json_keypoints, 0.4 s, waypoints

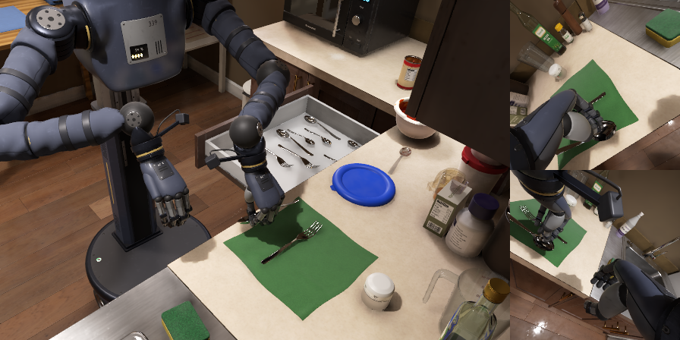R 537 -189 1026, 1 0 -100, 100 1 1, 34, tips 15 22 125, 21 71 126, 4 71 125, -12 72 122, -27 74 109. L 626 -25 973, -17 1 -99, -99 1 17, 0, tips 15 -39 124, 22 -50 125, 4 -51 125, -12 -47 122, -27 -49 109. Base. Camera 1163 -555 1741, -56 54 -63, 65 76 7
{"right": {"points": [535.8, -188.9, 1145.5, 509.6, -189.0, 1025.3, 563.6, -188.6, 1025.7], "thumb": [15.1, 22.2, 124.5], "index": [20.9, 71.3, 125.6], "middle": [4.1, 71.3, 125.4], "ring": [-12.4, 72.2, 121.7], "little": [-27.3, 73.9, 109.2]}, "left": {"points": [646.4, -25.9, 1091.7, 616.2, -25.1, 975.1, 635.9, -25.3, 971.7], "thumb": [15.4, -38.7, 124.2], "index": [21.7, -50.0, 125.4], "middle": [4.0, -50.9, 125.2], "ring": [-12.3, -47.0, 121.9], "little": [-27.2, -48.7, 109.4]}, "base": [0.0, 0.0, 0.000]}

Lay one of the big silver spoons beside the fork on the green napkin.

{"right": {"points": [542.4, -188.6, 1142.3, 515.6, -188.8, 1022.3, 569.3, -188.4, 1022.3], "thumb": [15.2, 22.3, 124.5], "index": [20.9, 71.0, 125.7], "middle": [4.1, 71.2, 125.4], "ring": [-12.4, 71.4, 121.8], "little": [-27.2, 73.8, 109.2]}, "left": {"points": [652.7, -25.6, 1087.8, 621.8, -24.8, 971.5, 641.5, -25.0, 967.9], "thumb": [18.1, -51.8, 119.3], "index": [20.4, -41.7, 122.0], "middle": [4.2, -46.3, 122.6]}, "base": [74.1, 0.0, 0.001]}
